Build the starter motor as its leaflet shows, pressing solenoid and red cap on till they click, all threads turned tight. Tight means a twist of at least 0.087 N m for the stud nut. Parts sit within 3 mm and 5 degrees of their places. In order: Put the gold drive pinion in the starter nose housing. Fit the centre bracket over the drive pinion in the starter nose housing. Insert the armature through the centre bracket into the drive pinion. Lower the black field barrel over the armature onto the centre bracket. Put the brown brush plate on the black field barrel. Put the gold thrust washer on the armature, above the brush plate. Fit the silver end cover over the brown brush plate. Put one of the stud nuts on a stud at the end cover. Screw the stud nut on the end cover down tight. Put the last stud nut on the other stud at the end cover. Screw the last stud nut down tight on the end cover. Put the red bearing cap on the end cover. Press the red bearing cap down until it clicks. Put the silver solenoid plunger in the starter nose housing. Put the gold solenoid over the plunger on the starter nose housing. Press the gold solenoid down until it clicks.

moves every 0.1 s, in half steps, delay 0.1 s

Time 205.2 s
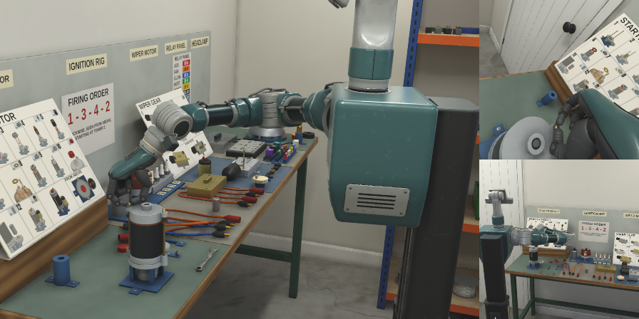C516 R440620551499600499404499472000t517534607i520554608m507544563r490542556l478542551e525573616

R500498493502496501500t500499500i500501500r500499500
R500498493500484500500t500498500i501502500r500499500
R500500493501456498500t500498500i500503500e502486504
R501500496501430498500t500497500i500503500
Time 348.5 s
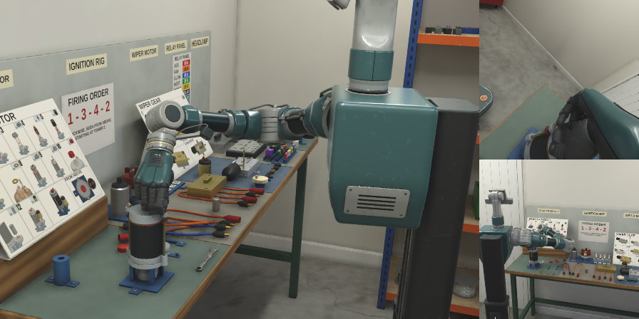C516 R461621544500600500491500400000t518534606i519554608m507543573r490540564l479539558e526584613

Rt500505498i500494497r500500499l500500499
Ri501494496m500500499
R502502497500502500500t501506497i502493496r500500499l500500499
hold
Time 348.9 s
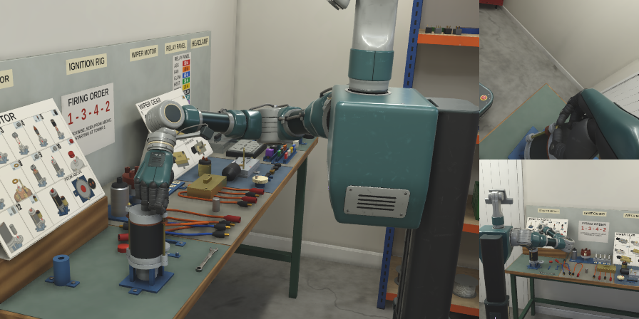C516 R461621544500600500491500400000t517534607i519554608m506543571r490540563l479540557e527584613

Rt500507496i501492495m500500499r500501499
hold
Rt501508496i501491495m500500499l500500499
Rt501509495i502490494r500500499
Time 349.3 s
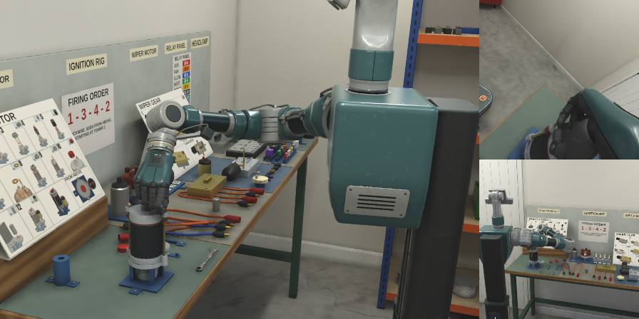C516 R461621544500600500490500401000t517534606i519554608m506543570r490541562l479540557e527584613

R502502497500502500500
Rt501510495i502489493m500500499
hold
Rt501512494i501488492
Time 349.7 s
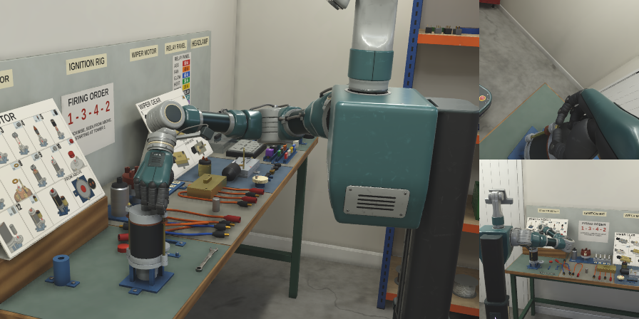C516 R461621544500600500489500401000t517534606i519554608m506543569r490541562l478540556e527584614

hold
Rt502513493i503487491m500500499r500500499l501501499
hold
R502502497500502500500t502514492i503486490
